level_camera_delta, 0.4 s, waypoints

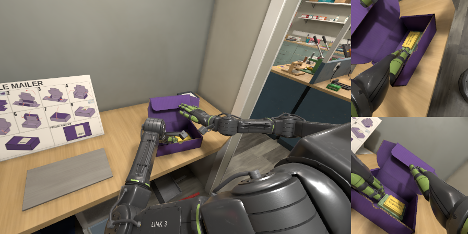R 106 481 622, -35 87 35, -46 -48 75, 29, tips 56 104 74, 27 144 97, 5 153 103, -17 141 102, -40 123 85. L 5 569 515, 4 99 -14, -20 -13 -97, 29, tips 55 -104 74, 27 -144 96, 5 -153 102, -17 -143 100, -39 -123 85. Base. Camera 1454, 6 58 82, 100 -10 0

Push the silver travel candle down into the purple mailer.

R500503502499500499498t500500500i500500500m500497503r500499500l500500501 L500510493492500500485t500500500m499521517r500497495l500500500 B500500500
